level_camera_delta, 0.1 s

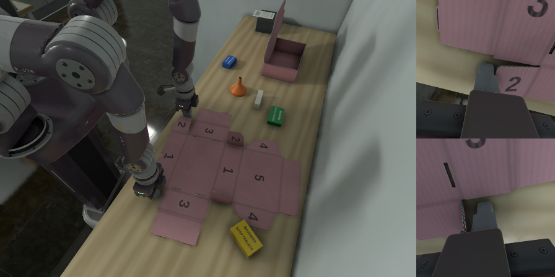R -167 702 307, 0 100 0, -25 0 -97, 0. L -80 702 637, 1 100 0, -26 0 -97, 0. Base. Camera 714, 0 80 60, 100 0 0

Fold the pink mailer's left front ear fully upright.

R504498515501500500501 L498499494500500500501 B500500500
